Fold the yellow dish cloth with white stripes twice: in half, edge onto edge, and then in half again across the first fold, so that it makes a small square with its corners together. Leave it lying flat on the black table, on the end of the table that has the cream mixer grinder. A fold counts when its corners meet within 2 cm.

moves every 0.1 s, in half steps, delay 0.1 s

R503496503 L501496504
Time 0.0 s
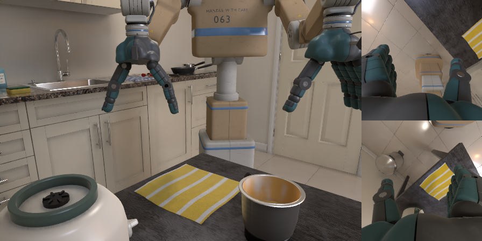C515 R471534427499600500600501503157t500404681i543593684m514593684r486593684l457593684e465496506 L596533411500600500400500496156t500597680i543407683m514407683r486407683l457407683e612485491

R524500485489484491500t500506500i500494500m500494500r500494500l500494500
R558504456471460475500t500511500i500489500m500489500r500489500l500489500
R579508444457444467500t500511500i500489500m500489500r500489500l500489500
R587506447450442465500t500510499i500489499m500489499r500489499l500489499
R586500457444448465500t500509499i500489500m500489500r500489500l500489500
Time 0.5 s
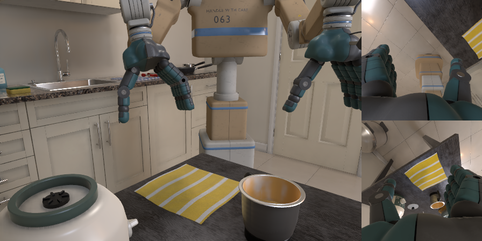C515 R486536416524594478590486541141t500415681i543581684m514581684r486581684l457581684e464499510 L595533411501600500400501496156t500597680i543407683m514407683r486407683l457407683e612485491

R581492464441452465500t500510499i500489500m500489500r500489500l500489500
R571482470437460466500t500510499i500488500m500488500r500488500l500488500
R563472473433470467500t500511500i500489500m500489500r500489500l500489500
R546458476428480472500t500511500i500489500m500489500r500489500l500489500
R526444475426490474500t500511500i500489500m500489500r500489500l500489500
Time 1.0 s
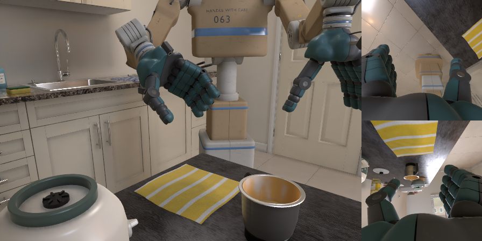C515 R505531406560559447567499574111t500428681i543565684m514565684r486565684l457565684e461507524 L595533411501600500400501497156t500597680i543407683m514407683r486407683l457407683e612485491

R501430475424504478500t500511500i500489500m500489500r500489500l500489500
R478420474423518483500t500511500i500489500m500489500r500489500l500489500
R451416472428530488500t500511500i500488500m500488500r500488500l500488500
R424416467435544493500t500511500i500488500m500488500r500488500l500488500
R407428467448552497500t500511500i500488500m500488500r500488500l500488500
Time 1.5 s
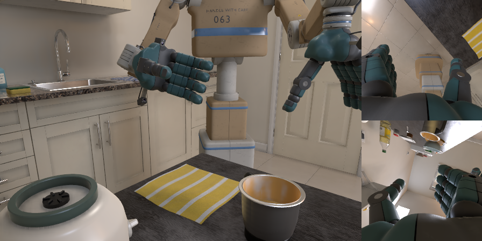C515 R496509397551505414580533550081t500442681i543549684m514549684r486549684l457549684e460512537 L595533411501600500400501497156t500597680i543407683m514407683r486407683l457407683e612484491

R399448469465556501500t500511500i500488500m500488500r500488500l500488500
R403460474475554499500t500512500i500488500m500488500r500488500l500488500
R432474484486540500500t500512500i500487500m500487500r500487500l500487500
R459488492496526498500t500512500i500487500m500487500r500487500l500487500
R472488497499520499500t500512500i500493500m500493500r500493500l500493500
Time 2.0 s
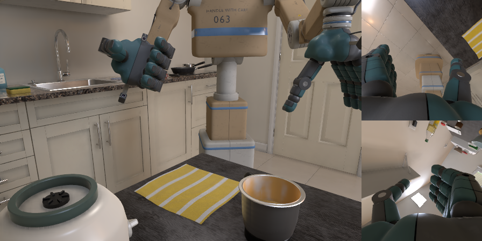C515 R474501390516487402591540509049t500456681i543531684m514531684r486531684l457531684e462514539 L595533411501600500400501497156t500597680i543407683m514407683r486407683l457407683e612484491

R473486498497518500500t500513500i500494500m500494500r500494500l500494500
R476486498499518499500t500513500i500496500m500496500r500496500l500496500
R476490495500518497500t500502499i500498499m500498499r500498499l500498499
R476490495501516499500t500508498i500495499m500495499r500495499l500495499
R475486497500516500500t500504500i500499500m500499500r500499500l500499500
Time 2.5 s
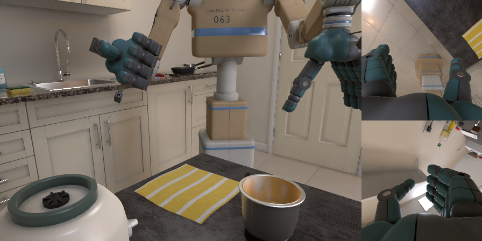C515 R466500388500485401592539494031t500467680i543524683m514524683r486524683l457524683e464514538 L595533411501600500400501496156t500597680i543407683m514407683r486407683l457407683e612484491

R466488494501522499500t500505499i500499500m500499500r500499500l500499500
R445496489508536500500t500514496i500495499m500495499r500495499l500495499
R428508483517550500500t500502500i500501500m500501500r500501500l500501500
R437530477533552499500t500505499i500498500m500498500r500498500l500498500
R462554475548546498500t500497502i500503501m500503501r500503501l500503501
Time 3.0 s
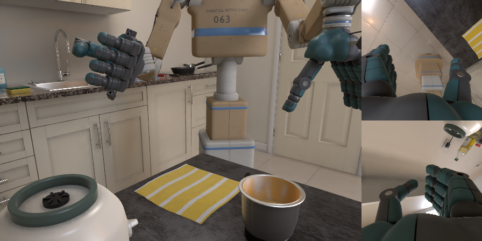C515 R449505383462503407584543467021t500475679i543522683m514522683r486522683l457522683e469513529 L595533411501600500400501496156t500597680i543407683m514407683r486407683l457407683e612484491

R502576479562532496500
R539586485572518495500
R578588495579502490500i500501500m500501500r500501500l500501500
R610586505582488488500
R638580523582474488500
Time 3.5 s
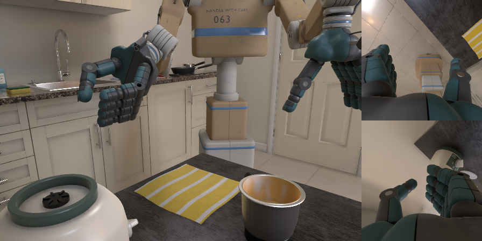C515 R462528381457557430584553492025t500473680i543524684m514524684r486524684l457524684e483506509 L595533411501600500400501496156t500597680i543407683m514407683r486407683l457407683e612485491

R656574542584462486500
R670562565582452482500
R676552586581446481500
R673542609578440478500
R659532620574440476500
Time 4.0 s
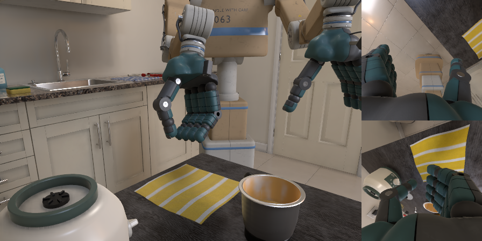C515 R512547404494599486573515567025t500473680i543524684m514524684r486524684l457524684e500495496 L596533411501600500400501496156t500597680i543407683m514407683r486407683l457407683e612485491

R599516586547460483500
R535502536519486493500
hold
hold
R497500503
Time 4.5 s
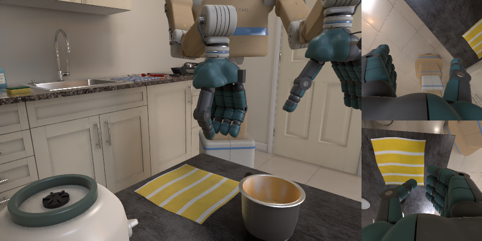C515 R521549411499600500565501576025t500473680i543524684m514524684r486524684l457524684e505492493 L596533411501600500400501496156t500597680i543407683m514407683r486407683l457407683e612485491

R500508503e499494487 L501506504e500496492
R500522503e499510487 L501522504e500512492
R498538504e500526489 L501538504e500526492
R498544504e500530489 L500546503e500532492
R500544503e500530489 L500544503e500532492
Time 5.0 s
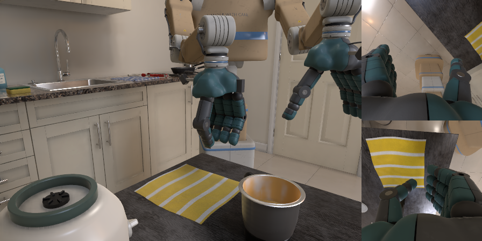C515 R521557411499600500565500576025t500473680i543524684m514524684r486524684l457524684e505499493 L596541411501600500400501496156t500597680i543407683m514407683r486407683l457407683e612492491

R500534503e500530489 L501536504e500530492
R501520504e499524487 L501520504e500522489
hold
hold
R500494503
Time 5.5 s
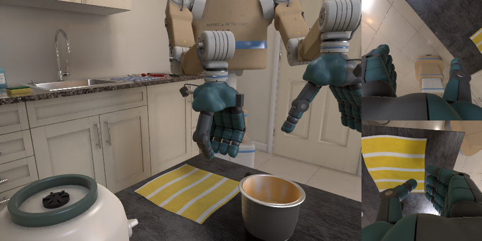C515 R521562411499600500565501576025t500473680i543524684m514524684r486524684l457524684e505507493 L596547411501600500400500497156t500597680i543407683m514407683r486407683l457407683e612499491

hold
hold
R491524503500498500500
R483548502
R483558505501498499500
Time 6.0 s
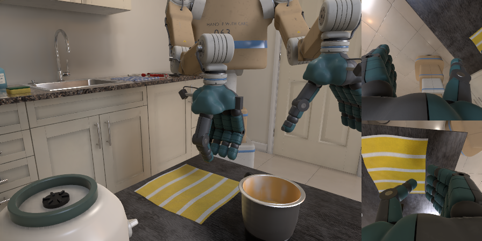C515 R519568411499600500565500576025t500473680i543524684m514524684r486524684l457524684e504507493 L596547411500600500400500496156t500597680i543407683m514407683r486407683l457407683e612499491

R487554504499498499500
R493542504
R498530504
R501512504
hold
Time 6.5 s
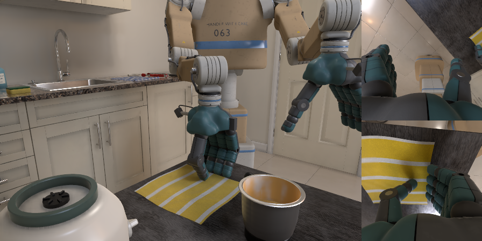C515 R517578411499600499564501577024t500474680i543524684m514524684r486524684l457524684e504507494 L596547411501600500400501496156t500597680i543407683m514407683r486407683l457407683e612499491

hold
hold
Rt500501501i500497500m500497500r500497500l500497500 L500496503
Rt500504500i500495500m500495500r500495500l500495500
hold
Rt500504500i500495500m500495500r500495500l500495500
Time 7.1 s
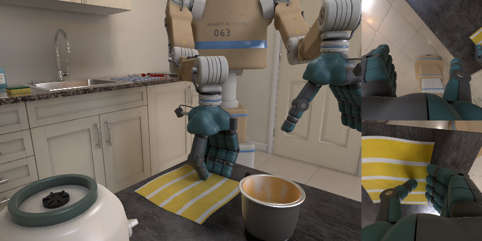C515 R517578411499600499564501577020t500475680i543521683m514521683r486521683l457521683e504507494 L596547411501600500400501497156t500597680i543407683m514407683r486407683l457407683e612499491

Rt500504500i500495500m500495500r500495500l500495500
Ri500495500m500495500r500495500l500495500
Rt500503501i500495500m500495500r500495500l500495500
Rt500503501i500495500m500495500r500495500l500495500
R500508508t500503501i500495500m500495500r500495500l500495500
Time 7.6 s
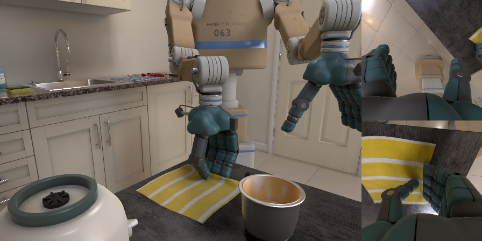C515 R517578411499600499564501577009t500479680i543514683m514514683r486514683l457514683e504507494 L596547411501600500400501496156t500597680i543407683m514407683r486407683l457407683e612499491

Rt500498500i500495500m500495500r500495500l500495500
Ri500495500m500495500r500495500l500495500
Ri500495500m500495500r500495500l500495500
Ri500495500m500495500r500495500l500495500
Ri500498500m500498500r500498500l500498500
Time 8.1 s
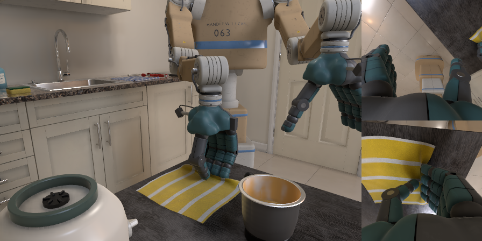C515 R518578411499600499564501577004t500478680i543507683m514507683r486507683l457507683e504507494 L596547411500600500400500497156t500597680i543407683m514407683r486407683l457407683e612499491

Rt500509497i500497498m500497498r500497498l500497498
Rt500520492i500493496m500493496r500493496l500493496
Rt500527488i500490495m500490495r500490495l500490495
Rt500522490
hold
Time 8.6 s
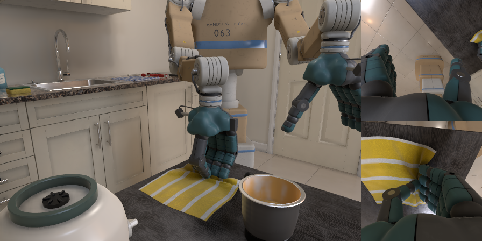C515 R518578411499600499564501577000t500485677i543503682m514503682r486503682l457503682e504507494 L596547411500600500400500497156t500597680i543407683m514407683r486407683l457407683e612499491

hold
R507490516
R515480527
R526476536
R534484545
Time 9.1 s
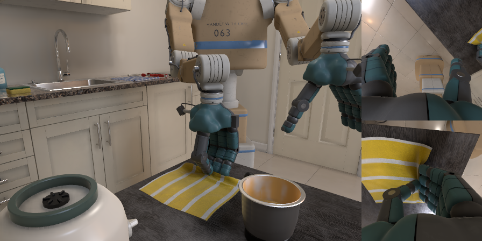C515 R521575416500600499564501577000t500485677i543503682m514503682r486503682l457503682e505512498 L596547411501600500400501496156t500597680i543407683m514407683r486407683l457407683e612499491

R541492549
R541496549
R537496548
R534496545
R529498536
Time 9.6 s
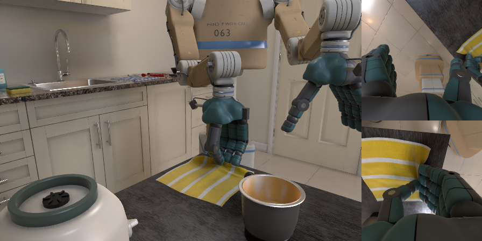C515 R532575428500600499564501577000t500485677i543503682m514503682r486503682l457503682e512520509 L596547411500600500400500497156t500597680i543407683m514407683r486407683l457407683e612499491

R521498527
R510496516
R504498507
hold
hold
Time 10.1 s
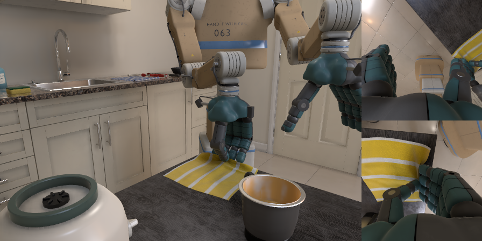C515 R534575431500600500564500577000t500485677i543503682m514503682r486503682l457503682e515521512 L596547411500600500400500497156t500597680i543407683m514407683r486407683l457407683e612499491

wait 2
R498494504
hold
R498494504
hold
R500496503
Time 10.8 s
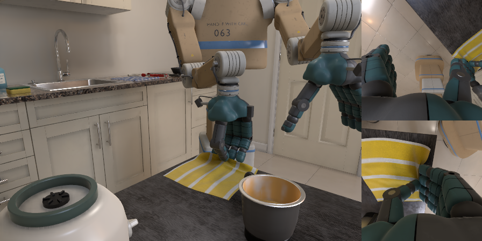C515 R533575431500600500564500577000t500485677i543503682m514503682r486503682l457503682e515522512 L596547411500600500400500496156t500597680i543407683m514407683r486407683l457407683e612499491

hold
R499492499
R493482490
R483472480500498500500
R472466468
R463468461500498500500
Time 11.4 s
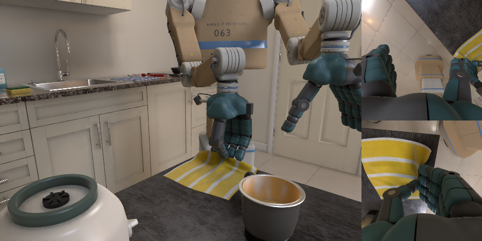C515 R531571427500600500563500577000t500485677i543503682m514503682r486503682l457503682e512518506 L596547411500600500400500497156t500597680i543407683m514407683r486407683l457407683e612499491

R460478455500496500500
R459490454
R459500454500498500500
R461510457499498499500
R466518461
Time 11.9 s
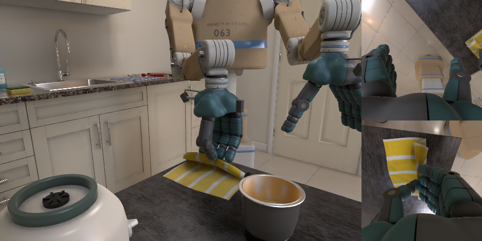C515 R519569413500600501561499579000t500485677i543503682m514503682r486503682l457503682e504508495 L596547411501600500400501496156t500597680i543407683m514407683r486407683l457407683e612499491

R472524471
R481520483
R489514491
R497504500499500501500
hold
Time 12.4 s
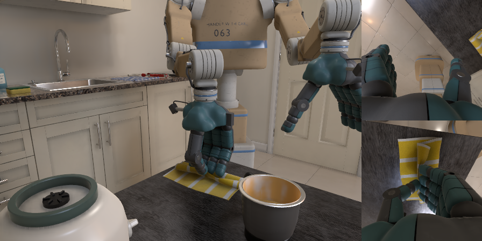C515 R514574407500600501561499579000t500485677i543503682m514503682r486503682l457503682e502503490 L596547411501600500400501496156t500597680i543407683m514407683r486407683l457407683e612499491

hold
hold
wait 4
R500494506t500518492i500494497m500494497r500494497l500494497
Rt500506497i500505500m500505500r500505500l500505500
R497494503499500501500t500491501i500516501m500518501r500518501l500516501
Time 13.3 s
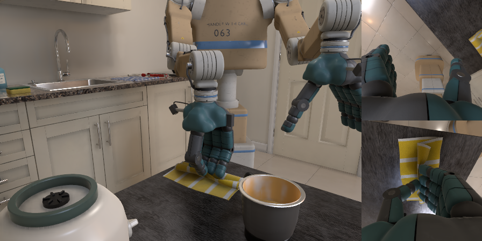C515 R514574407500600500561500579000t500485677i543504682m514504682r486504682l457504682e502503490 L596547411501600500400501496156t500597680i543407683m514407683r486407683l457407683e612499491

R496492498497500503500t500484503i500523502m500515501r500515501l500523502
R494490497496500501500t500482504i500517501m500519501r500518501l500517501
R494486494494500503500t500487503i500512501m500513501r500513501l500512501
R493480496496500504500m500507500r500507500
R496470496497502503500
